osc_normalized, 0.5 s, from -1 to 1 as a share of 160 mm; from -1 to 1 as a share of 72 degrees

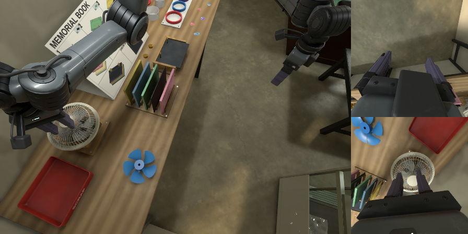R -13 -688 1019, 1 0 -100, -44 -90 0, 36. L 390 -35 978, 0 0 -100, 0 -100 0, 94. Base. Camera 350 -611 1490, -26 32 -91, 76 65 1

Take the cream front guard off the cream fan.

[-0.221, 0.087, -0.042, -0.002, 0.003, 0.000, -0.36, 0.000, 0.000, 0.000, 0.000, 0.000, 0.000, -1.00, 0.000, 0.000, 0.000]
